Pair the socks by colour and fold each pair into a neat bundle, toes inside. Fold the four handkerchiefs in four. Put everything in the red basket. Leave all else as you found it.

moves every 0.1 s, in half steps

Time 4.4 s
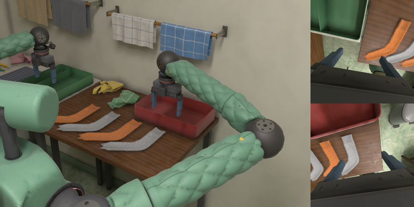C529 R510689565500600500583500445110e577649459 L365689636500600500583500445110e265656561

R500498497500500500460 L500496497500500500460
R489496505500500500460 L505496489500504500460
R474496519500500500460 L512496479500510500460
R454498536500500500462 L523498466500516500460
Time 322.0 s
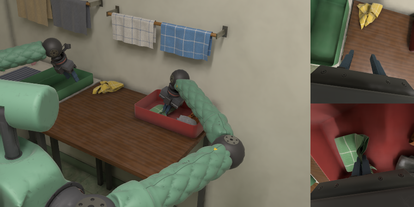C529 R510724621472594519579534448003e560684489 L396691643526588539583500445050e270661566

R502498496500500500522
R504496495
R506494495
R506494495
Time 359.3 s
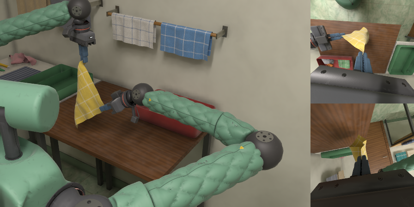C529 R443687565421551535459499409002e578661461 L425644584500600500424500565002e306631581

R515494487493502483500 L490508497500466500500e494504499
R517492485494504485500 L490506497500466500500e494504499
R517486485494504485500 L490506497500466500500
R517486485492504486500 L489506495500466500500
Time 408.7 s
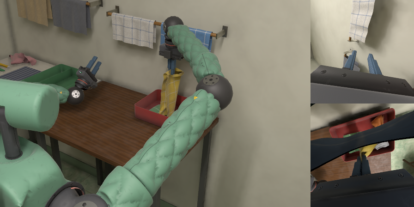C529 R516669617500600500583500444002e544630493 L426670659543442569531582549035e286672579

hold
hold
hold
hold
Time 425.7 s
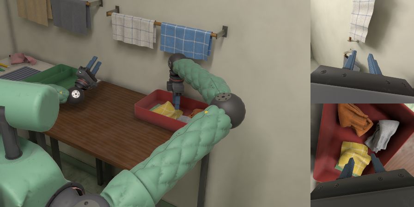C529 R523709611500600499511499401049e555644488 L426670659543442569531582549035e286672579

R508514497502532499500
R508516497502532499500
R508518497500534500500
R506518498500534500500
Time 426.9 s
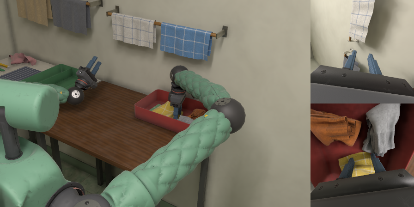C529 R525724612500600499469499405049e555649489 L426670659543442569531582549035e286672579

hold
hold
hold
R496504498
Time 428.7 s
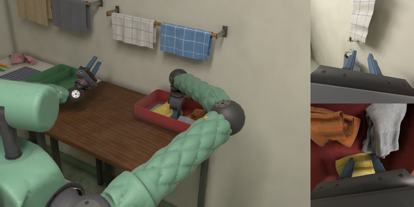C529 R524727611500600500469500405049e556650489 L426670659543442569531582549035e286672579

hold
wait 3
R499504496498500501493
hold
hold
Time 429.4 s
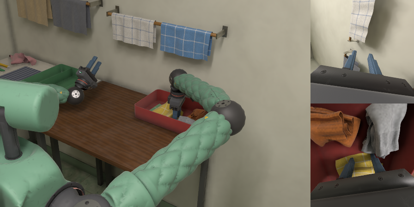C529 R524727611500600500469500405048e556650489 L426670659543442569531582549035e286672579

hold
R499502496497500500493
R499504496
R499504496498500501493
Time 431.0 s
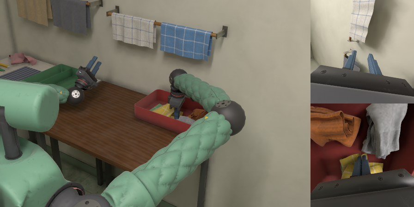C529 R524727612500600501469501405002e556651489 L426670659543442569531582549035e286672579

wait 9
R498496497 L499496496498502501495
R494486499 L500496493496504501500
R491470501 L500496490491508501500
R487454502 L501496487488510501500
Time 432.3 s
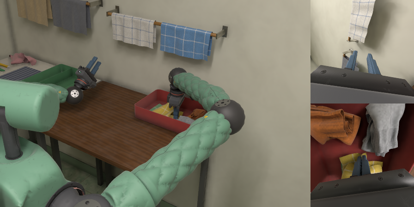C529 R523725612500600500469500405002e555649490 L426670658546445570532583545030e284672578

R485448503 L501496484488510501500
R485446503 L502498482488510501500
R485446503 L502498482487512502500
R485444503 L502498482487512502500
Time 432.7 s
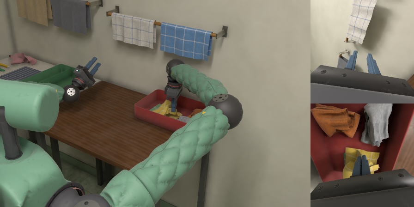C529 R520715613500600500469500405002e553645490 L426671655552452571534587535030e280672575

R484442502500502500500 L502498479487512502500
R483440500500504500500 L502500476484514502500
R479436498500508500500e473476517 L503500473480518502500
R474434494500510500500 L505500469475520503500
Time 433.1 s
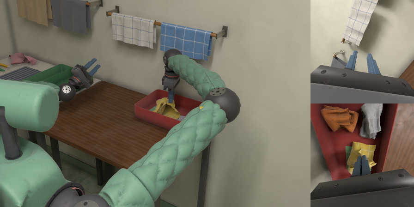C529 R516703614500600500466500406002e550639491 L426671651559461570536591520030e275672572

R469430491500512500500 L507500465475522503500
R467430489500512500500 L509500461475524503500
R471430487500512500500 L509500461475522503500
R472430486500512500500 L509500461474522504500
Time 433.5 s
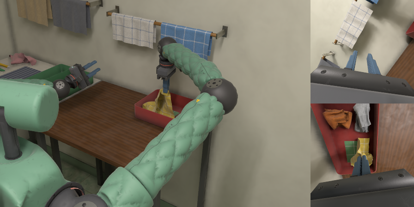C529 R510689612500600500458500409002e547631490 L428672644571475566536593497030e270672567

R480430482500512500500 L511500460475522503500
R485432483500510500500e479472505 L510502463475522503500
R491434484500508500500 L511504465475522503500
R492434486500506500500 L512502462474522504500
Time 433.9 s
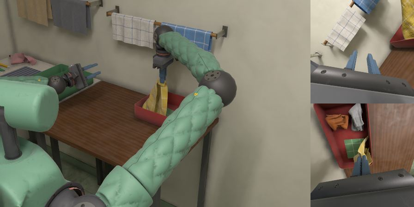C529 R506675610500600500452500412002e545623488 L430673637581488558532592475030e266671564

R494434485500506500500 L512504462474524504500
R495434486 L512500462475524503500
R498436487500504500500 L512504462475522503500
R497436485500506500500 L513502461474522504500
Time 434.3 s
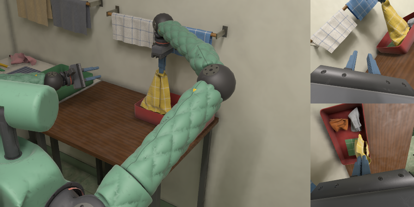C529 R505662607500600500449500414002e543618486 L432675630589499545524585454030e264669562

R495442484 L513502461474522504500
R495444484500504500500e481482504 L512500459475522503500
R496448481500504500500e482482503 L512502459475522503500
R494452477500504500500e487484502 L512502459475522503500
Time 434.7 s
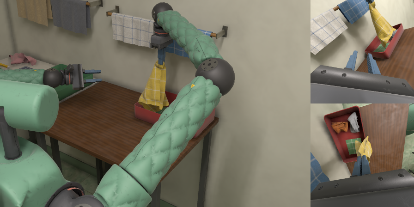C529 R504652605500600500446500416002e542612483 L435676623595507532515577438030e264661561

R493452473e492488499 L511502457475522503500
R492452469e494486495 L510504456475522503500e516464508
R493452463e496486491 L510504456474524504500e517474510
R492452459 L512504455474524504500e517484513
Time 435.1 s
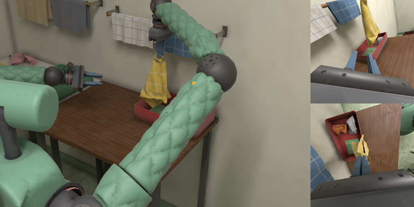C529 R502642599500600500445500416002e542607479 L437678614598514512501562422030e266653561

R490456453 L512504455475522503500e519494516
R488460449 L513504453475522503500e521502519
R489466447 L513504453475522503500e522506521
R490474445 L515504452474524504500e525508524
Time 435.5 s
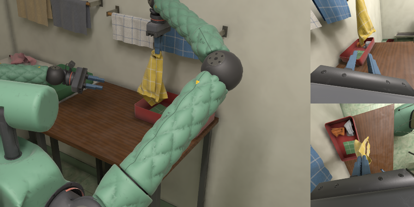C529 R500634589500600500445500416002e544603472 L440679605598517494486547413030e269652563

R489480444 L515504452474524504500e526510526
R488488442 L516504454475522503500e526510526
R484498440 L519504454475522503500e531514529
R484500437 L520504453474522502500e535516531
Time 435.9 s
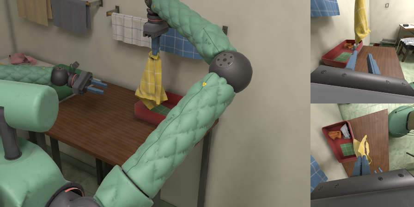C529 R498632579500600500445500416002e549600464 L443681597596517477473532409030e273654567

R482502434 L522506455474522502500e536518533
R481504430 L522506455474522502500e539516533
R481510425 L523506454475524503500e546510536
R481514425 L523506454475522503500e546500533
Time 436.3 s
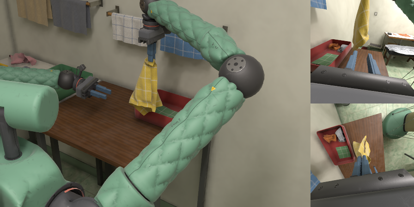C529 R493634564500600500445500416002e554599454 L448683587590511457456512411030e279657573

R484514437 L522504462480518502500e544498530
R486512451 L516502471484514502500
R492508471 L508500484491508501500
R496502488
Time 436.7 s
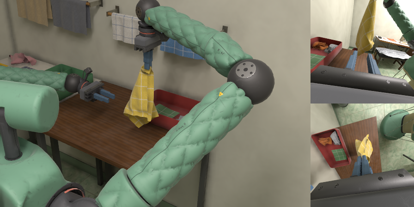C529 R491637554500600500445500416002e558599448 L451684581584507447447500415030e285657577

L500496497
hold
L502496496
hold
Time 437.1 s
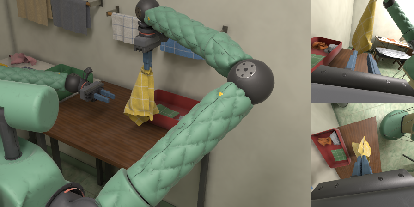C529 R490637554500600500445500416002e558599448 L451684581584507447447500415030e285656577

hold
hold
hold
hold
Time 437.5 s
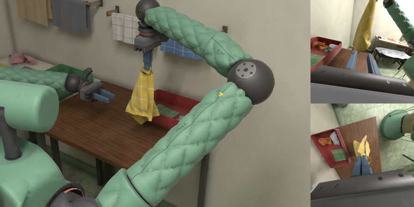C529 R491637554500600500445500416002e558599448 L451684581584507447447500415030e285656577

hold
hold
hold
hold
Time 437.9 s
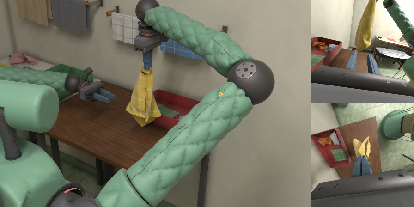C529 R491637554500600500445500416002e558599448 L451684581584507447447500415030e285656577

hold
hold
hold
hold
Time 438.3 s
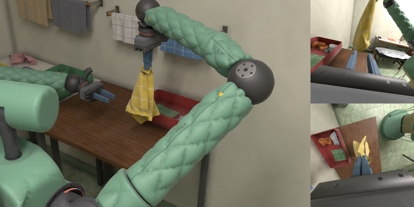C529 R491637554500600500445500416002e558599448 L451684581584507447447500415030e285656577

hold
hold
hold
hold
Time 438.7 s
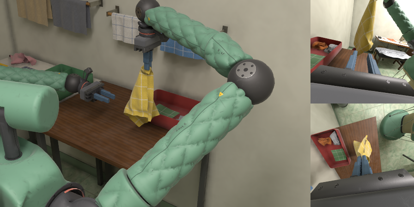C529 R491637554500600500445500416002e558599448 L451684581584507447447500415030e285656577

hold
hold
hold
hold
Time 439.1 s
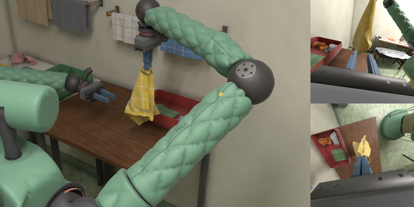C529 R491637554500600500445500416002e558599448 L451684581584507447447500415030e285656577

hold
hold
hold
hold
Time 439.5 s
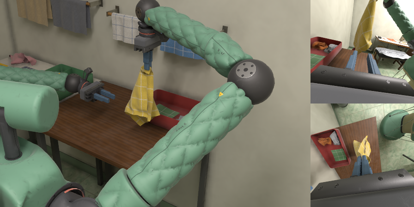C529 R491637554500600500445500416002e558599448 L451684581584507447447500415030e285656577

hold
hold
hold
hold
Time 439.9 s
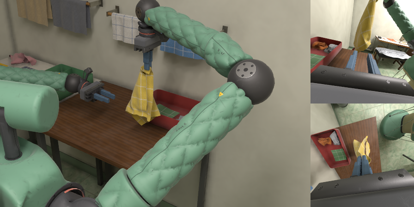C529 R491637554500600500445500416002e558599448 L451684581584507447447500415030e285656577

hold
hold
R500496497500508500500
R500496497500514500500 L502498496
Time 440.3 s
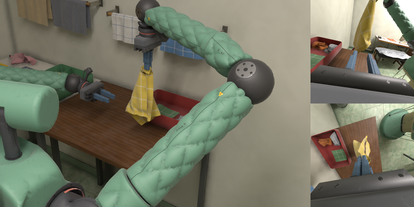C529 R491637554500600500442500418002e558599448 L451684581584507447447500415030e285656577

R500498497500522500500
R499498496501530502500 L502498496
R501496494501532502500e490488503 L504498495
R502496496502534499500
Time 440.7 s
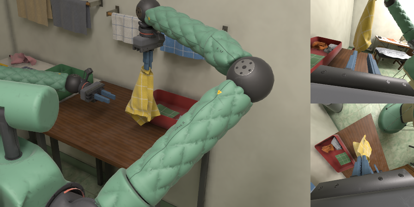C529 R491637554500600500427499432002e557597447 L452684580584507447447500415030e285656577

R500496497502534499500 L504496495
R500498497500534500500
R500498497500534500500 L503498498
R500498497500534500500 L502498496
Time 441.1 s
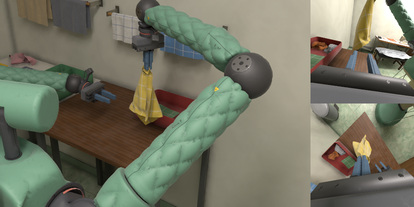C529 R491637554500600500413500451002e555594445 L453684580584507447447500415030e286656577

R499496496500532500500 L504498495
R502496496500532500500e486488505
R500496497500532500500 L504498495
R499496496500534500500
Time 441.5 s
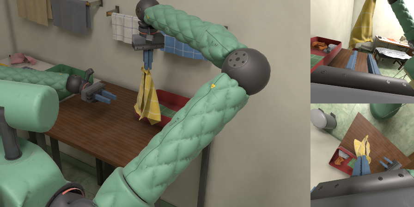C529 R491637554500600500405500470002e553590444 L453684580584507447447500415030e286656578

R500498497500534500500 L504498495
R502498496500532500500
R502496496502532499500 L504498495
R500496497502534499500e485486503
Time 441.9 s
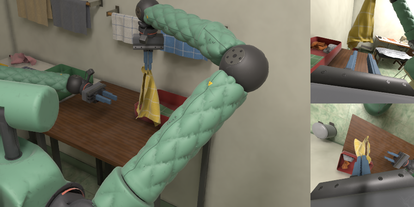C529 R491637554500600500400500494002e551588442 L454685580584507447447500415030e287656578

R499496496500534500500 L502498496
R499498496500534500500 L502498496
R500498497500532500500
R500498497500532500500 L504498495
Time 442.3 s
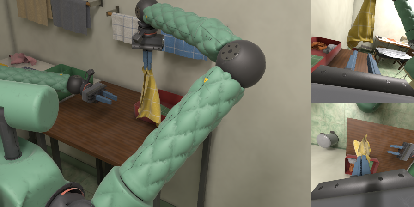C529 R490637554500600500402500521002e548584441 L454685579584507447447501415030e287656578

R500498497501534502500e484488505 L504498495
R500496497501534502500 L504498495
R500496497500534500500 L502498496
R500498497500534500500 L502498496
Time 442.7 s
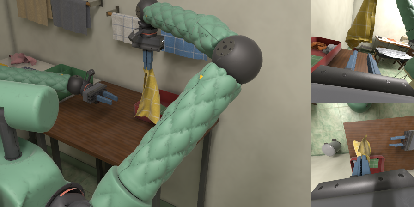C529 R490637554500600500410500544002e545581439 L455685579584507447447501415030e288656578

R500498497502532499500 L502500496
R502496496502532499500 L504498495
R501496494500532500500 L504498495
R501496494500534500500e481486508 L504498495
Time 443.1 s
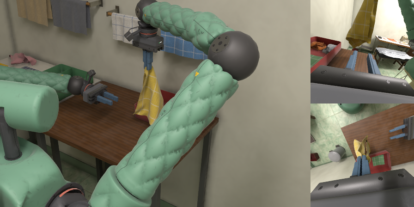C529 R491637554500600500423500564002e542578438 L455685578584507447447500415030e288656579

R500498497500532500500
R500496497500532500500 L502498496
R500498497500532500500 L504498495
R500496497500534500500
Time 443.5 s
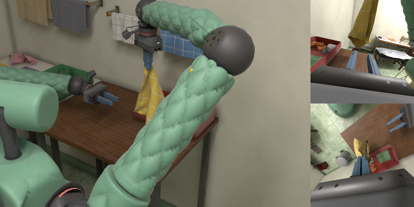C529 R490637554500600500440500580002e539575436 L456686578584507447447500415030e288656579

R500498497500534500500e477486509 L504498495
R502498496500534500500
R499496496500532500500 L502498496
R499496496500534500500 L502498496
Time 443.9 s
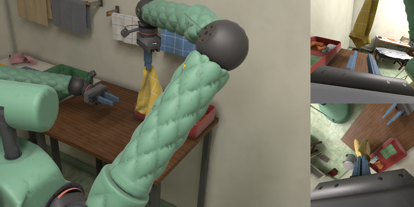C529 R490637554500600500461500592002e535571435 L456686578584507447447500415030e289656579

R500498497500532500500e496504515 L504498495
R502498496500532500500e510514520 L504498495
R503498498500534500500 L505498496
R500498497500534500500
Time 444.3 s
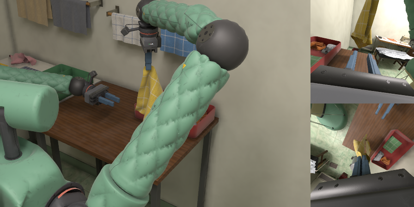C529 R491637554500600500484500599002e535571435 L457686578584507447447500415030e290656580

R498496497500532500500e500508517 L502496496
R499496496502532499500e514518519 L501496494
R502498496500534500500 L504498495
R502498496500534500500 L504498495
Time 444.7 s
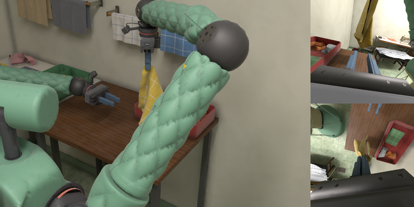C529 R491637554500600499508501600002e535571435 L457686577584507447447500415030e290656580

R500496497500534500500 L502498496
R499496496500532500500e499506516 L502498496
R500496497500526500500e514516519 L502498496
R503498498500518500500e517518520
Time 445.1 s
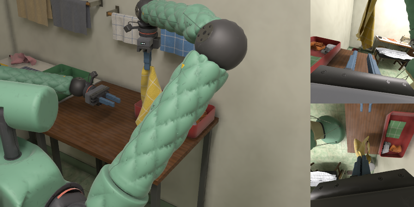C529 R491637554500600500529500596002e534571435 L458686577584507447447501415030e290656580

R503498498500510500500
R499498496
hold
hold
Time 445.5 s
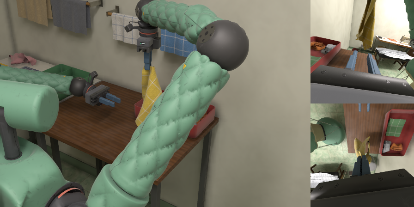C529 R491637554500600499531501595002e535571435 L458686577584507447447500415030e290656580

hold
hold
hold
hold
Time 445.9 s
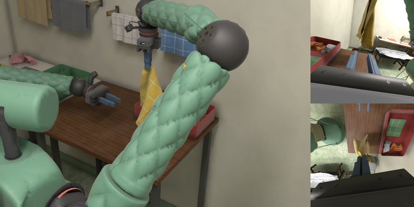C529 R491637554500600499531501595002e535571435 L458686577584507447447500415030e290656580

hold
hold
hold
hold
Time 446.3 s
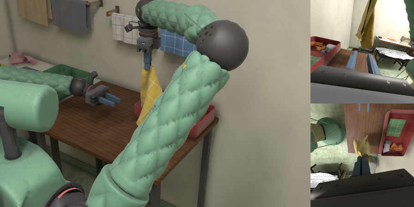C529 R491637554500600499531501595002e535571435 L458686577584507447447500415030e290656580

hold
hold
hold
hold
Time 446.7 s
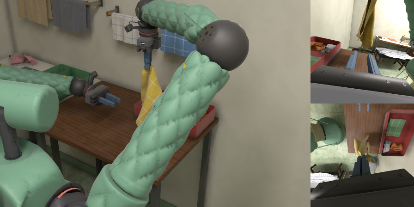C529 R491637554500600499531501595002e535571435 L458686577584507447447500415030e290656580

hold
hold
hold
hold
L513496493500506500500
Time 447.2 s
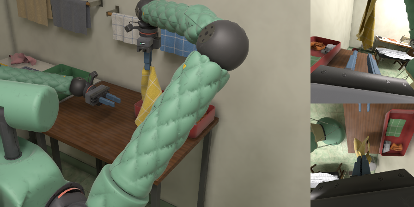C529 R491637554500600499531501595002e535571435 L458686577584507447447500415030e290656580

L527494490500510500500
L545492490500516500500
L555490487500522500500
L561488485500524500500
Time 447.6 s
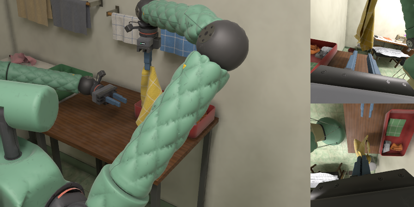C529 R491637554500600499531501595002e535571435 L466685575578507438438500422030e302654586

L561488485500524500500e601484538
L560488484500524500500e603482534
L557488486500524500500
L546490489500518500500
